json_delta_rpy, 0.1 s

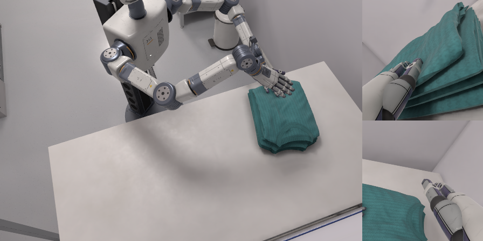R 691 17 340, 0 14 -99, 95 30 5, 29, tips 56 104 74, 27 143 96, 4 154 102, -18 145 97, -40 123 85. L 677 232 9, 38 -18 -91, -82 39 -42, 30, tips 55 -104 73, 27 -144 96, 4 -154 101, -18 -145 98, -40 -124 84. Base. Camera 810 -722 1333, -29 37 -89, 83 56 -4

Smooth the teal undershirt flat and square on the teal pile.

{"left": {"position": {"x": -0.7, "y": 0.6, "z": -2.3}, "ring": {"ring_x": -0.1, "ring_y": -1.7, "ring_z": -1.8}}}
